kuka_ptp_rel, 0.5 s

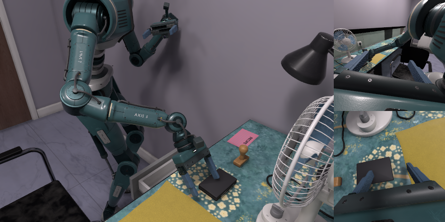R joints -4 55 -12 88 16 -54 -113, 440 -569 795, 45 -47 -76, -71 -71 1, 92. L joints 14 4 -21 129 -91 83 -50, 274 -59 1129, -25 -97 -7, -94 26 -21, 110. Torso joints 447. Camera 334 -1117 1373, -2 86 -50, 100 2 0

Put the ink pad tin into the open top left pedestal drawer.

R: PTP_REL {A1 5.59, A2 -2.39, A3 2.15, A4 -1.01, A5 6.31, A6 -10.10, A7 3.97}
